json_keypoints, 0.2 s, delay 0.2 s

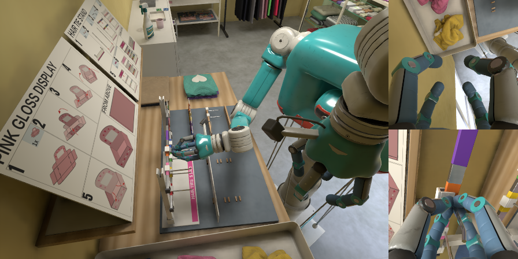R 557 -232 285, 80 -54 -26, 9 53 -84, 0, tips 0 -6 123, 7 0 123, 0 7 124, -7 0 123. L 503 142 552, 0 0 -100, 0 -100 0, 42, tips 0 28 123, 28 0 123, 0 -28 123, -28 0 123. Base. Camera 750 185 861, -37 -58 -72, -82 57 -3
{"right": {"points": [461.1, -167.2, 315.8, 556.1, -237.8, 293.4, 557.8, -227.2, 276.4], "thumb": [0.0, -6.1, 122.8], "index": [6.9, 0.0, 122.8], "middle": [0.0, 7.4, 123.7], "ring": [-7.2, 0.0, 122.8]}, "left": {"points": [502.7, 141.6, 671.6, 502.5, 110.5, 551.6, 502.5, 172.6, 551.6], "thumb": [0.0, 27.8, 123.4], "index": [27.7, 0.0, 123.2], "middle": [0.0, -27.7, 123.3], "ring": [-27.7, 0.0, 123.3]}, "base": [0.0, 0.0, 0.000]}

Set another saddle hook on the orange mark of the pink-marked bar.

{"right": {"points": [460.4, -167.1, 307.4, 555.4, -237.8, 285.8, 557.2, -227.4, 268.8], "thumb": [0.0, -1.2, 119.9], "index": [0.1, -1.0, 119.3], "middle": [1.0, 0.6, 120.4], "ring": [-2.6, -1.0, 120.5]}, "left": {"points": [502.7, 141.6, 671.6, 502.5, 110.6, 551.6, 502.5, 172.6, 551.6], "index": [28.5, 0.0, 123.3], "middle": [0.0, -28.5, 123.3], "ring": [-28.5, 0.0, 123.3]}, "base": [-0.2, -0.1, 0.000]}
